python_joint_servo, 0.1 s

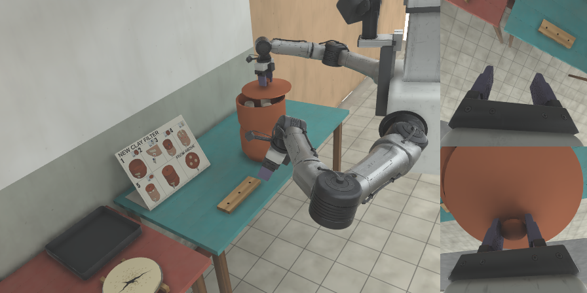R joints 93 44 -79 66 87 -103 37, 637 -380 390, 0 0 -100, -26 -97 0, 41. L joints 115 72 -105 137 76 -79 67, 424 301 378, 47 0 -88, 0 -100 0, 70. Torso joints 350. Base. Camera 83 1254 1086, 40 -76 -51, -91 -38 -14
right.servo_j([1.630, 0.762, -1.381, 1.149, 1.511, -1.797, 0.649])
right.gripper.move(0.041)
left.servo_j([2.003, 1.256, -1.829, 2.397, 1.322, -1.374, 1.171])
left.gripper.move(0.070)
torso.move(0.350)
base.move(0.000, 0.000, 0.000)

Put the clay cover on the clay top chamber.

right.servo_j([1.628, 0.674, -1.378, 1.068, 1.494, -1.788, 0.652])
right.gripper.move(0.028)
left.servo_j([2.001, 1.253, -1.829, 2.397, 1.320, -1.371, 1.175])
